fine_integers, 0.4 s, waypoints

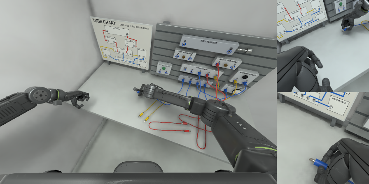R 587 -8 23, 10 39 -91, 97 -24 0, 1, tips 15 29 90, 15 48 91, 6 37 53, -8 34 48, -18 35 43. L 436 291 121, -15 -34 -93, -92 40 0, 14, tips 14 -21 90, 14 -59 91, 5 -37 62, -8 -34 56, -18 -33 51. Base. Head 0 52. Camera 129 2 614, 62 0 -78, 0 -100 0
58708,-811,2328,-22396,-17552,-4767,139,1494,2878,8981,1540,4806,9098,558,3749,5334,-801,3439,4806,-1816,3464,4332,43619,29119,12087,15339,-23476,2971,1429,1376,-2080,9018,1423,-5871,9124,540,-3666,6220,-830,-3381,5564,-1805,-3294,5068,0,0,0,-10,8998

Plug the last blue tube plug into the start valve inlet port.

58708,-811,6328,-22288,-14003,-6244,60,1735,4280,8187,1780,3646,8414,559,3772,5321,-900,3552,4696,-1771,3403,4369,43622,29103,12095,15285,-23470,2966,1502,1429,-2039,9030,1403,-5800,9145,542,-3663,6188,-830,-3369,5574,-1787,-3301,5059,8,-9,2,-18,8973
